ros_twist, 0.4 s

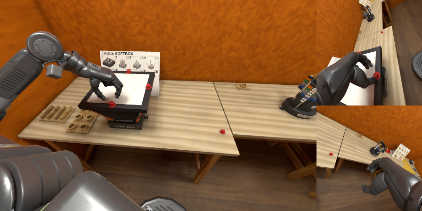R 414 -317 1142, 0 0 -100, 100 0 0, 50, tips 15 14 125, 24 79 125, 6 79 125, -10 40 66, -21 39 60. L 295 393 1085, 0 0 -100, -79 61 0, 33, tips 15 -23 124, 24 -71 125, 6 -71 125, -10 -41 64, -21 -39 58. Base. Head 30 43. Camera 77 43 1394, 60 37 -71, 50 -86 -2

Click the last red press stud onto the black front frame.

right_twist: {linear: {x: 0.000, y: 0.000, z: 0.000}, angular: {x: 0.00, y: 0.00, z: 0.00}}
right_gripper: {position: 0.050}
right_thumb: {thumb_x: 0.000, thumb_y: 0.000, thumb_z: 0.000}
right_index: {index_x: 0.000, index_y: 0.000, index_z: 0.000}
right_middle: {middle_x: 0.000, middle_y: 0.000, middle_z: 0.000}
right_ring: {ring_x: 0.000, ring_y: 0.000, ring_z: 0.000}
right_little: {little_x: 0.000, little_y: 0.000, little_z: 0.000}
left_twist: {linear: {x: 0.102, y: -0.165, z: 0.129}, angular: {x: 0.00, y: -0.01, z: 0.19}}
left_gripper: {position: 0.033}
left_thumb: {thumb_x: 0.000, thumb_y: 0.000, thumb_z: 0.000}
left_index: {index_x: 0.000, index_y: 0.000, index_z: 0.000}
left_middle: {middle_x: 0.000, middle_y: 0.000, middle_z: 0.000}
left_ring: {ring_x: 0.000, ring_y: 0.002, ring_z: 0.002}
left_little: {little_x: 0.000, little_y: 0.000, little_z: 0.000}
cmd_vel: {linear: {x: 0.000, y: 0.000}, angular: {z: 0.000}}
head: {pan: 0.00, tilt: 0.00}
